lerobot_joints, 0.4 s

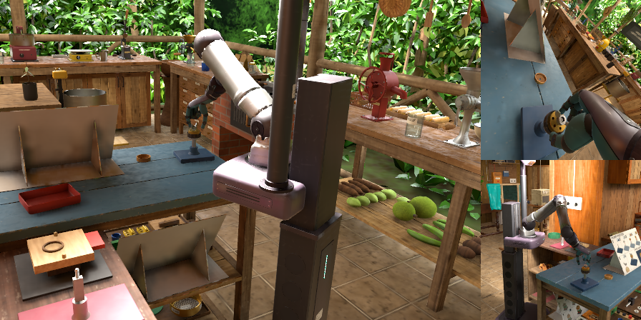R joints 11 55 -47 77 82 66 -100, 592 -286 153, 0 0 -100, 94 35 0, 25, tips 15 19 124, 15 74 125, 6 43 74, -10 40 66, -22 39 59. Torso joints 742. Base. Camera -553 1037 626, 53 -78 -34, -81 -58 5
{"j1.pos": 11.4, "j2.pos": 55.0, "j3.pos": -46.6, "j4.pos": 76.8, "j5.pos": 81.6, "j6.pos": 66.1, "j7.pos": -100.2, "grip.pos": 26, "thumb_x.pos": 15.3, "thumb_y.pos": 19.0, "thumb_z.pos": 124.3, "index_x.pos": 15.1, "index_y.pos": 74.2, "index_z.pos": 125.4, "middle_x.pos": 6.3, "middle_y.pos": 43.5, "middle_z.pos": 73.9, "ring_x.pos": -9.7, "ring_y.pos": 40.2, "ring_z.pos": 65.7, "little_x.pos": -21.5, "little_y.pos": 39.1, "little_z.pos": 59.3, "t1.pos": 741.9, "forward.pos": 0.0, "left.pos": 0.0, "turn_left.pos": 0.0}

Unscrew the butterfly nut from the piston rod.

{"j1.pos": 12.3, "j2.pos": 57.0, "j3.pos": -46.0, "j4.pos": 72.3, "j5.pos": 81.3, "j6.pos": 66.2, "j7.pos": -97.3, "grip.pos": 1, "thumb_x.pos": 15.7, "thumb_y.pos": 31.6, "thumb_z.pos": 121.9, "index_x.pos": 16.6, "index_y.pos": 59.9, "index_z.pos": 122.5, "middle_x.pos": 6.3, "middle_y.pos": 43.5, "middle_z.pos": 72.3, "ring_x.pos": -9.8, "ring_y.pos": 40.2, "ring_z.pos": 64.0, "little_x.pos": -21.0, "little_y.pos": 39.1, "little_z.pos": 58.2, "t1.pos": 741.9, "forward.pos": 0.1, "left.pos": 0.0, "turn_left.pos": 0.0}
